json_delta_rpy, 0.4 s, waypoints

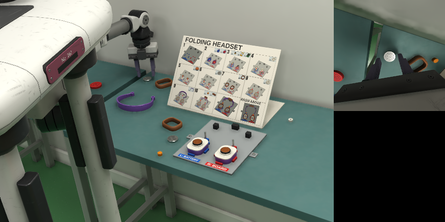R 934 23 768, -1 -1 -100, 18 -98 0, 47. Base. Camera -642 -601 1546, 82 29 -49, 27 -96 -10

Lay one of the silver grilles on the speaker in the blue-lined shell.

{"arm": {"position": {"x": 0.7, "y": -1.5, "z": -17.4}, "rotation": {"roll": 0.5, "pitch": -0.1, "yaw": 0.0}}, "base": {"forward": -0.1, "left": 0.0, "turn_left": 0.0}}
